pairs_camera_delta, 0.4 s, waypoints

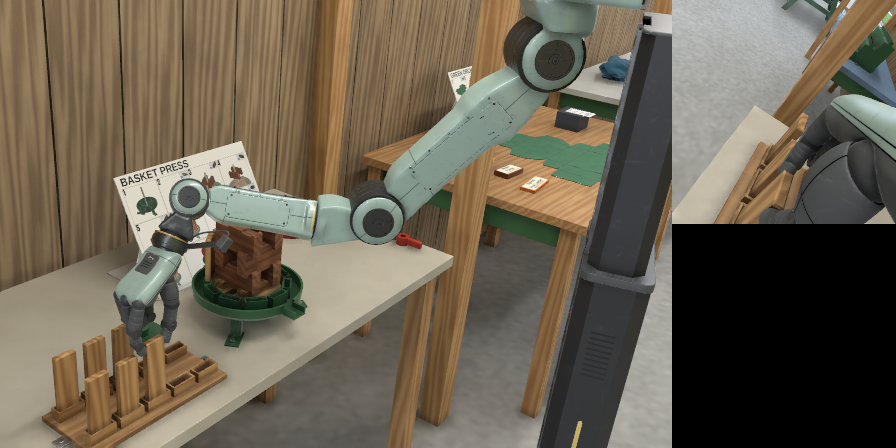R -327 209 1369, -1 93 36, -60 28 -75, 19, tips 20 30 148, 20 84 150, 8 53 77, -14 51 68. Base. Camera 930, 8 -91 -41

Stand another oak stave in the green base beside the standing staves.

position x=+18 y=-41 z=-2 rotation rx=+0.0 ry=+0.5 rz=+0.2 grip=-15 thumb thumb_x=+1 thumb_y=+11 thumb_z=-2 index index_x=+1 index_y=-11 index_z=-2 middle middle_x=+0 middle_y=+0 middle_z=+0 ring ring_x=+0 ring_y=+0 ring_z=+1 | base forward=+0 left=+0 turn_left=+0.0
